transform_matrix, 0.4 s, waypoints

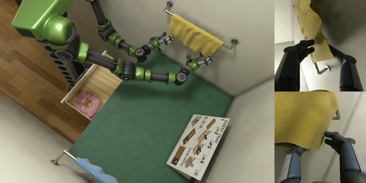R 887 -16 1178, 72 43 54, 13 -85 51, 21, tips 0 -19 145, 12 19 146, -12 19 146. L 633 90 1165, 79 29 55, -7 92 -39, 29, tips 0 24 145, 12 -23 147, -12 -23 146. Base. Camera 443 -700 2170, 3 34 -94, 98 15 9
right matrix: -0.681 0.127 0.722 0.887 0.301 -0.849 0.433 -0.016 0.668 0.512 0.540 1.178; gripper: 0.021; thumb: 0.000 -0.019 0.145; index: 0.012 0.019 0.146; middle: -0.012 0.019 0.146
left matrix: 0.614 -0.065 0.786 0.633 -0.272 0.918 0.289 0.090 -0.741 -0.391 0.546 1.165; gripper: 0.029; thumb: 0.000 0.024 0.145; index: 0.012 -0.023 0.147; middle: -0.012 -0.023 0.146
base: 0.000 0.000 0.000

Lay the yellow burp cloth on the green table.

right matrix: -0.680 0.126 0.723 0.883 0.303 -0.849 0.433 -0.012 0.668 0.514 0.538 1.175; gripper: 0.008; thumb: 0.000 -0.012 0.146; index: 0.012 0.012 0.147; middle: -0.012 0.011 0.147
left matrix: 0.611 -0.069 0.789 0.627 -0.265 0.921 0.286 0.081 -0.746 -0.384 0.544 1.165; gripper: 0.030; thumb: 0.000 0.025 0.146; middle: -0.012 -0.023 0.147
